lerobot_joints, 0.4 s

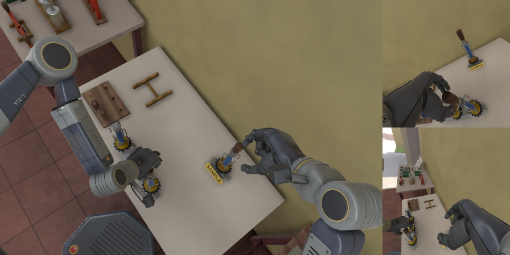R joints 58 79 -50 91 100 -91 12, 476 -214 1391, -21 38 -90, 87 49 0, 24, tips 15 20 124, 15 74 125, 7 43 74, -10 40 66, -22 39 60. L joints 6 80 -125 108 32 -78 122, 377 -8 1062, 0 0 -100, -100 4 0, 37, tips 15 -21 125, 24 -73 125, 6 -73 125, -10 -40 66, -21 -39 60. Torso joints 827. Base. Camera 232 -172 1946, 37 15 -92, 59 -80 10
{"right_j1.pos": 58.1, "right_j2.pos": 79.4, "right_j3.pos": -49.9, "right_j4.pos": 90.7, "right_j5.pos": 100.2, "right_j6.pos": -91.1, "right_j7.pos": 11.8, "right_grip.pos": 25, "right_thumb_x.pos": 14.6, "right_thumb_y.pos": 19.9, "right_thumb_z.pos": 124.2, "right_index_x.pos": 15.2, "right_index_y.pos": 73.9, "right_index_z.pos": 125.1, "right_middle_x.pos": 6.6, "right_middle_y.pos": 43.0, "right_middle_z.pos": 73.6, "right_ring_x.pos": -9.8, "right_ring_y.pos": 40.1, "right_ring_z.pos": 65.7, "right_little_x.pos": -21.7, "right_little_y.pos": 39.4, "right_little_z.pos": 59.5, "left_j1.pos": 5.7, "left_j2.pos": 80.1, "left_j3.pos": -124.5, "left_j4.pos": 107.8, "left_j5.pos": 31.8, "left_j6.pos": -77.8, "left_j7.pos": 121.6, "left_grip.pos": 39, "left_thumb_x.pos": 15.2, "left_thumb_y.pos": -20.8, "left_thumb_z.pos": 124.6, "left_index_x.pos": 23.6, "left_index_y.pos": -72.8, "left_index_z.pos": 125.4, "left_middle_x.pos": 6.0, "left_middle_y.pos": -73.4, "left_middle_z.pos": 124.9, "left_ring_x.pos": -9.8, "left_ring_y.pos": -40.3, "left_ring_z.pos": 66.0, "left_little_x.pos": -21.4, "left_little_y.pos": -38.8, "left_little_z.pos": 59.7, "t1.pos": 826.9, "forward.pos": 0.0, "left.pos": 0.0, "turn_left.pos": 0.0}

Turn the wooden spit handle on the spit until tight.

{"right_j1.pos": 58.1, "right_j2.pos": 79.3, "right_j3.pos": -49.8, "right_j4.pos": 90.6, "right_j5.pos": 100.2, "right_j6.pos": -91.1, "right_j7.pos": 11.8, "right_grip.pos": 25, "right_thumb_x.pos": 14.8, "right_thumb_y.pos": 19.9, "right_thumb_z.pos": 124.2, "right_index_x.pos": 15.1, "right_index_y.pos": 72.9, "right_index_z.pos": 125.1, "right_middle_x.pos": 6.2, "right_middle_y.pos": 43.5, "right_middle_z.pos": 73.4, "right_ring_x.pos": -9.8, "right_ring_y.pos": 40.1, "right_ring_z.pos": 65.6, "right_little_x.pos": -21.2, "right_little_y.pos": 39.3, "right_little_z.pos": 58.9, "left_j1.pos": 5.7, "left_j2.pos": 80.2, "left_j3.pos": -124.5, "left_j4.pos": 107.8, "left_j5.pos": 31.8, "left_j6.pos": -77.6, "left_j7.pos": 121.4, "left_grip.pos": 31, "left_thumb_x.pos": 15.2, "left_thumb_y.pos": -26.8, "left_thumb_z.pos": 124.6, "left_index_x.pos": 23.6, "left_index_y.pos": -67.8, "left_index_z.pos": 125.4, "left_middle_x.pos": 6.0, "left_middle_y.pos": -69.4, "left_middle_z.pos": 124.9, "left_ring_x.pos": -9.8, "left_ring_y.pos": -40.4, "left_ring_z.pos": 66.0, "left_little_x.pos": -21.2, "left_little_y.pos": -38.8, "left_little_z.pos": 59.8, "t1.pos": 826.9, "forward.pos": 0.1, "left.pos": 0.1, "turn_left.pos": 0.0}
